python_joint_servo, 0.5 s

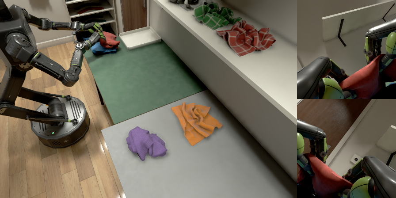R joints 42 26 -68 103 -40 -43 85, 569 23 925, 76 34 -56, 51 22 83, 4, tips 16 32 126, 25 51 126, 3 51 128, -13 47 122, -28 49 109. L joints 28 42 -42 101 14 -3 36, 578 109 921, 66 -50 -56, -46 33 -83, 7, tips 19 -30 125, 23 -53 126, 5 -52 128, -12 -48 122, -27 -49 109. Torso joints 386. Base. Camera 301 -1391 1803, 28 59 -76, 90 -43 0
right.servo_j([0.734, 0.458, -1.188, 1.806, -0.697, -0.745, 1.482])
right.gripper.move(0.004)
right.move_thumb(0.016, 0.032, 0.126)
right.move_index(0.025, 0.051, 0.126)
right.move_middle(0.003, 0.051, 0.128)
right.move_ring(-0.013, 0.047, 0.122)
right.move_little(-0.028, 0.049, 0.109)
left.servo_j([0.489, 0.729, -0.728, 1.763, 0.237, -0.045, 0.622])
left.gripper.move(0.007)
left.move_thumb(0.019, -0.030, 0.125)
left.move_index(0.023, -0.053, 0.126)
left.move_middle(0.005, -0.052, 0.128)
left.move_ring(-0.012, -0.048, 0.122)
left.move_little(-0.027, -0.049, 0.109)
torso.move(0.386)
base.move(0.000, 0.000, 0.000)

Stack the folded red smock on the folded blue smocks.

right.servo_j([0.558, 0.451, -1.195, 1.814, -1.044, -0.751, 1.656])
right.gripper.move(0.000)
right.move_thumb(0.019, 0.065, 0.112)
right.move_index(0.019, 0.035, 0.119)
right.move_middle(0.005, 0.040, 0.121)
right.move_ring(-0.012, 0.048, 0.122)
right.move_little(-0.028, 0.050, 0.109)
left.servo_j([0.227, 0.668, -0.571, 1.795, 0.156, 0.102, 0.536])
left.gripper.move(0.000)
left.move_thumb(0.018, -0.061, 0.113)
left.move_index(0.019, -0.034, 0.118)
left.move_middle(0.005, -0.040, 0.121)
left.move_ring(-0.012, -0.047, 0.122)
